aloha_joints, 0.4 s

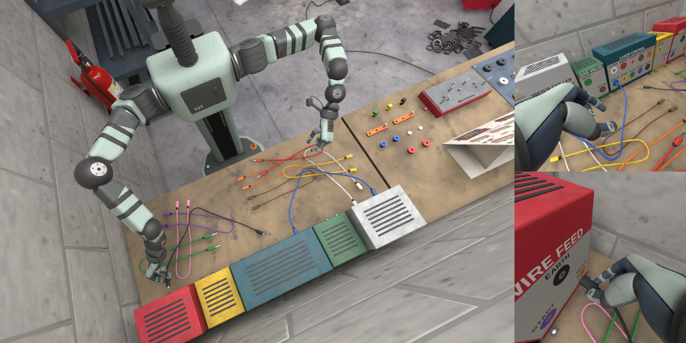R joints 112 35 28 81 44 15 61, 618 -407 139, 56 18 -81, 2 -98 -21, 4, tips 15 28 104, 13 51 105, 6 38 52, -8 36 47. L joints 117 98 68 123 48 -12 -51, 413 292 251, -5 -58 -81, -100 9 -1, 12, tips 13 -22 104, 13 -57 105, 6 -36 62, -8 -34 55. Torso joints 794. Base. Camera 732 -5 1092, -35 8 -93, 41 91 -8
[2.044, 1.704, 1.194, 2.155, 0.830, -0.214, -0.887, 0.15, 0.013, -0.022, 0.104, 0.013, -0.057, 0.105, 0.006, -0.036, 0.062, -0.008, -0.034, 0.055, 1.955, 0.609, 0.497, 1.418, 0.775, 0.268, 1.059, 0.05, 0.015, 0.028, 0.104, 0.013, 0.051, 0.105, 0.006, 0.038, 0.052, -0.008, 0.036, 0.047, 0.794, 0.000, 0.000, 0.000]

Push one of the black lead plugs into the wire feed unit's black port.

[2.044, 1.704, 1.194, 2.154, 0.830, -0.214, -0.887, 0.15, 0.013, -0.021, 0.104, 0.013, -0.057, 0.105, 0.006, -0.036, 0.062, -0.008, -0.034, 0.055, 1.949, 0.599, 0.500, 1.402, 0.775, 0.255, 1.054, 0.00, 0.015, 0.040, 0.100, 0.015, 0.039, 0.101, 0.006, 0.038, 0.052, -0.008, 0.036, 0.047, 0.794, 0.000, 0.000, 0.000]
